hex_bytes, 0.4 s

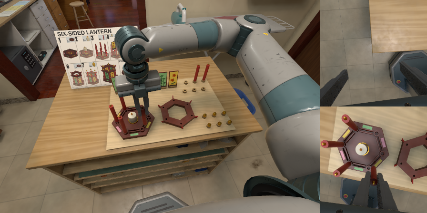R -64 425 325, 1 100 0, 97 -1 25, 16. L -515 343 158, 0 100 0, 97 0 25, 128. Base. Head -14 50. Camera 571, 0 77 64, 100 0 0

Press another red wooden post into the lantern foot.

7CF7A482D809806802FFF800800800800800800000800800800800800
